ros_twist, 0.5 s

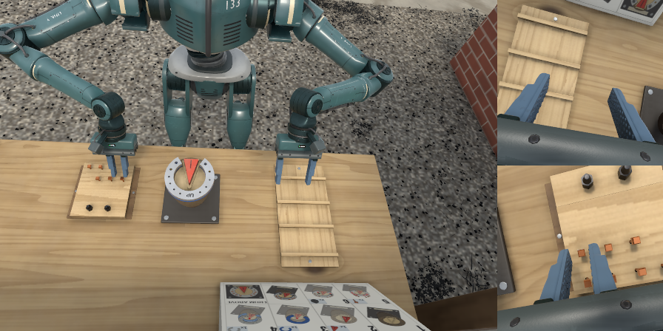R 431 -246 68, 42 0 -91, 0 -100 0, 22. L 504 236 189, 52 0 -85, 1 -100 1, 70. Base. Camera 896 26 913, -51 11 -85, 3 99 11

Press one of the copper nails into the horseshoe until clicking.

right_twist: {linear: {x: 0.002, y: -0.001, z: -0.035}, angular: {x: 0.00, y: 0.00, z: 0.00}}
right_gripper: {position: 0.022}
left_twist: {linear: {x: 0.000, y: 0.001, z: -0.001}, angular: {x: 0.00, y: 0.00, z: 0.00}}
left_gripper: {position: 0.070}
cmd_vel: {linear: {x: 0.000, y: 0.000}, angular: {z: 0.000}}
